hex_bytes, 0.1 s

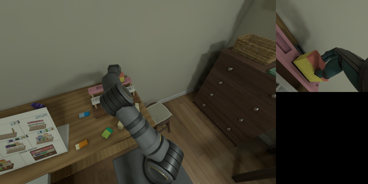R -157 555 666, 15 95 29, -40 -21 89, 26, tips 12 20 104, 20 58 105, 5 59 105. Base. Camera 735, 0 74 67, 100 0 0

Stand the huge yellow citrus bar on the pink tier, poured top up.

8087FD816800800800DCB800800800800800800800800800800800800
